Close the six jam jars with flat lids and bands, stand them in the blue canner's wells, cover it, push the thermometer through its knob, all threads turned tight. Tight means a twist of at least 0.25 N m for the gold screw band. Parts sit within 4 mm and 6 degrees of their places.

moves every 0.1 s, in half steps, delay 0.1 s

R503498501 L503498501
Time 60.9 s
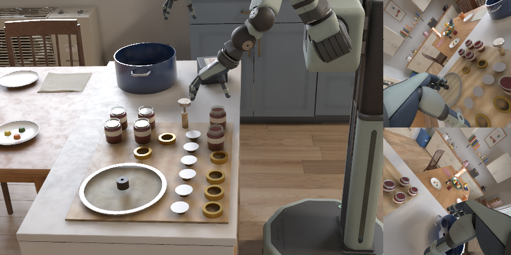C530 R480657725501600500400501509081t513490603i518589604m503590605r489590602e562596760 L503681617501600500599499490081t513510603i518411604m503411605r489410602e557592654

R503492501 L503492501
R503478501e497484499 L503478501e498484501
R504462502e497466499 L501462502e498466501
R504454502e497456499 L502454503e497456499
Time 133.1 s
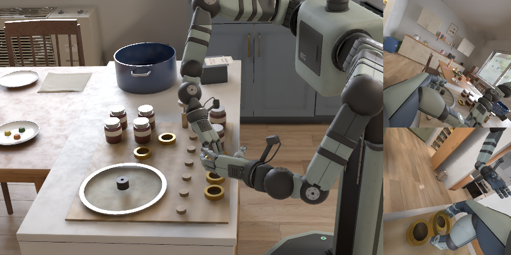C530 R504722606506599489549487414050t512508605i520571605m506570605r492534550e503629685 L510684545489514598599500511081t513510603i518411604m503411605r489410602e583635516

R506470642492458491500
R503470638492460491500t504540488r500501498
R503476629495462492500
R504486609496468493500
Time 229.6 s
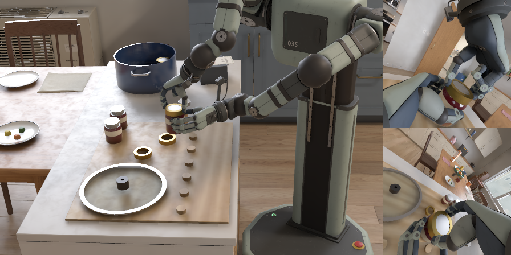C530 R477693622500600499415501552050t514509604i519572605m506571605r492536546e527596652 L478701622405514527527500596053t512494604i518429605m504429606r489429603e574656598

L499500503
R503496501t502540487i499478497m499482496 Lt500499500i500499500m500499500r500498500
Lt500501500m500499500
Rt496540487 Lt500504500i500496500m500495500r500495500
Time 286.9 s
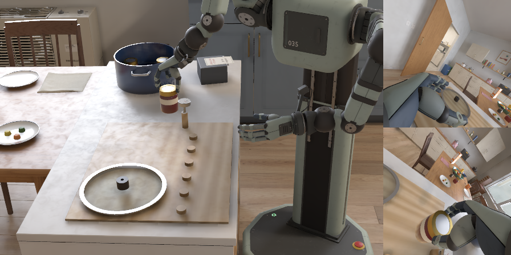C530 R469692662499600499411500546049t511510604i520573605m505571605r492536547e516583674 L535689585421514559560500580071t513502604i517419606m503419606r489418602e621629574

R458496630 L599476429500518500500e593486500
R452496629501498502500t506539487 L577482446500514500500e572498501
R452496629 L550488467500510500500
R460496633e484496582 L522492486
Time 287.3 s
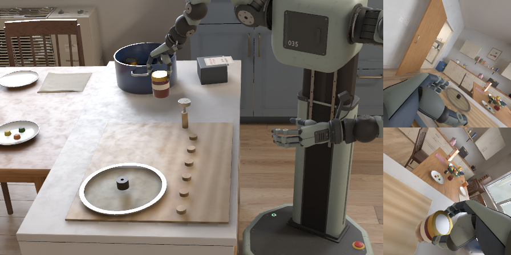C530 R461692688499600499411499545049t512510604i520573605m505571605r492536547e506581695 L553685572428514568569500573071t513502604i517419606m503419606r489418602e636627574

R469498637e502494551 L506496498500502500500
R486494637503500501500e510494534 L501498502
R498492637e506496534
R500494640e496504534
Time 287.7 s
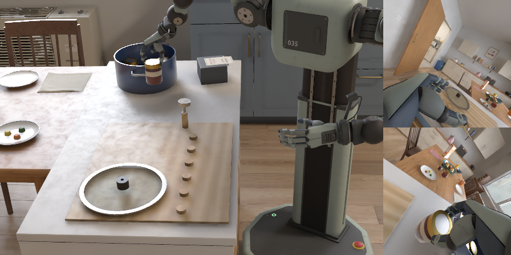C530 R455692716499600499411500545049t513510604i520573605m505571605r492536547e507580705 L555684570429514569570500572071t513502604i517419606m503419606r489418602e637627574

R495494639e481512529
R487496639e461524525
R479494640501498502500e445536521
R476496637e434550523
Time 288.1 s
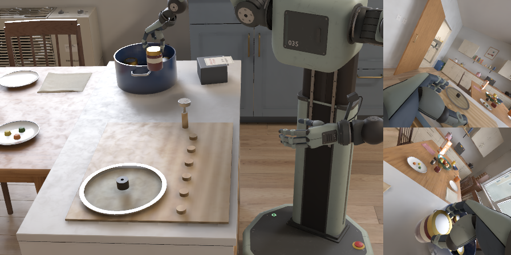C530 R453691744499600499411500545049t513510604i520573605m505571605r492536547e500585712 L555684571429514569570500572071t513502604i517419606m503419606r489418602e636627574

R475494635e430562528
R475494635e430574538
R475494635e434584550
R477494634501498502500e442594561
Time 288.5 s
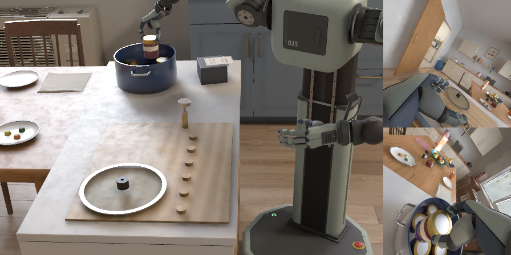C530 R447691773499600499410499544049t513510604i520573605m505571605r492536547e486600720 L555684570429514569570500572071t513502604i517419606m503419606r489418602e636627574

R478494631e456600571
R479500618e473598577
R482504597e487592572
R487506565500498500500e496570553
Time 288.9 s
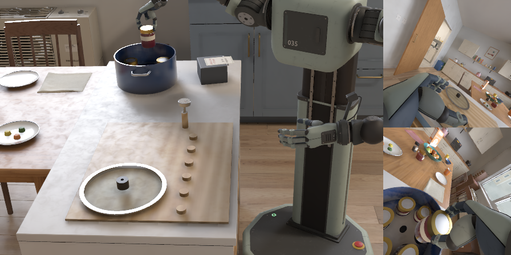C530 R443691800499600499410499544049t513510604i520573605m505571605r492536547e479620736 L555684571429514569570500572071t513502604i517419606m503419606r489418602e636627574

R494508535e501542531
hold
hold
hold
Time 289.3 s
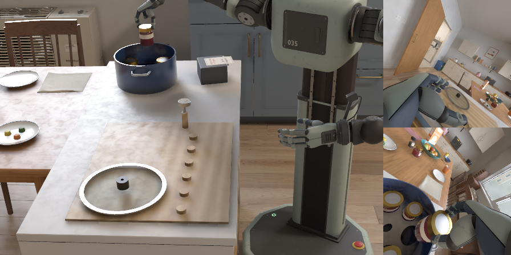C530 R441693806499600499410500543049t513510604i520573605m505571605r492536547e479626740 L555684571429514569570500572071t513502604i517419606m503419606r489418602e636627574

hold
hold
R502512503
R502530503499500503500
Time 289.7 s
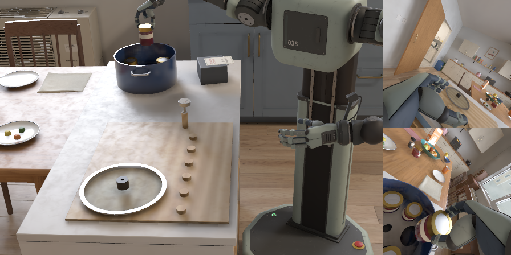C530 R441693806499600499410499543049t513510604i520573605m505571605r492536547e479626740 L555684571429514569570500572071t513502604i517419606m503419606r489418602e636627574

R503552501e494530506
R503566501e494536506
R504574502
R503574501t502539487
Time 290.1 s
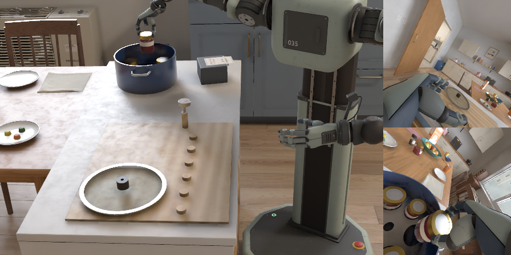C530 R441704807498600499410499543049t513510604i520573605m505571605r492536547e479631741 L555684571429514569570500572071t513502604i517419606m503419606r489418602e636627574

R503570501
R503562501
R503552501
R503540501
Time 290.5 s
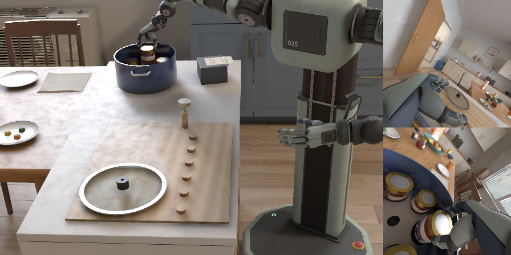C530 R441721807498600499410499543049t511510604i520573605m505571605r492536547e480639745 L555684571429514569570500572071t513502604i517419606m503419606r489418602e637627574

R502528499
R504518500
R502506499
hold
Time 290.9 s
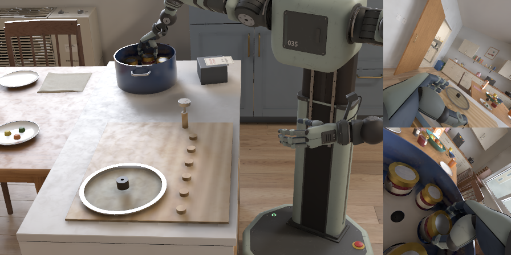C530 R441726807498600499410498543049t511510604i520572605m505571605r492536547e480641746 L555684571429514569570500572071t513502604i517419606m503419606r489418602e637627574

R503498501
hold
R503500501t503531492i498483498m500484496
R504498502t501511499i499494500m500495499
Rt500499500i500501500m500501500
hold
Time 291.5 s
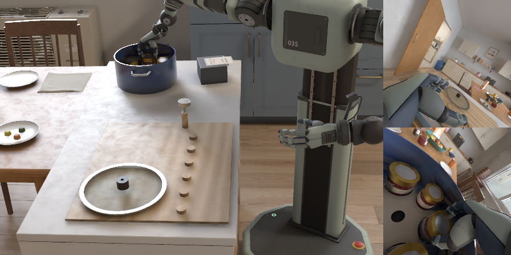C530 R441726807498600499410499543052t511508604i520573605m505572605r492536547e480641746 L555684571429514569570500572071t513502604i517419606m503419606r489418602e636627574

Ri500501500m500501500
Rt500501500i500501500
Rt500498500i500503500m500503500
Rt500494499i500507500m500507500r500499502
R503496501t501489499i500509500m501510500r500498505
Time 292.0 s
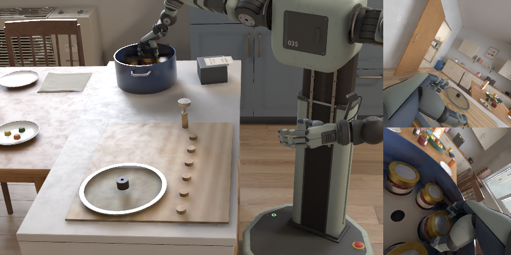C530 R441726807498600499410498543059t511505604i520578606m505576605r492536547e480641746 L555684571429514569570500572071t513502604i517419606m503419606r489418602e636627574

R503484501t501490500i500508500m500509500r500498506
R502466499t501495501m500507500r500498505
R502442496i500501500m500505499r500499504
R502424489500498500500i500499500
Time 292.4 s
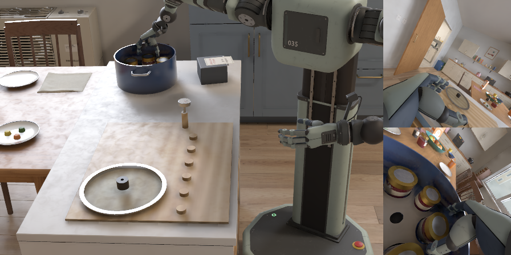C530 R441720806498600499410498543077t512496604i520586605m505586605r492534553e479638744 L555684571429514569570500572071t513502604i517419606m503419606r489418602e636627574

R503426460500494500500t500501500i500498500m500499500r500500502
R501442428500490500500t500501500i500498500m500497500e487430447
R500464393500486500500i500497500m500496500
R500480371500482500500i500497500m500496500
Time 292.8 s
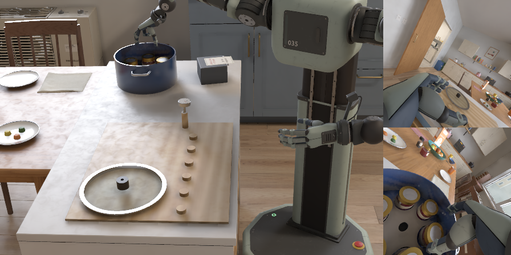C530 R441708792497600499407498537073t512498605i520583606m505584605r492534555e477624733 L555684571429514569570500572071t513502604i517419606m503419606r489418602e636627574

R499492362500480500500
R499498362499480498500
R499504362499480498500
R502506363499480498500
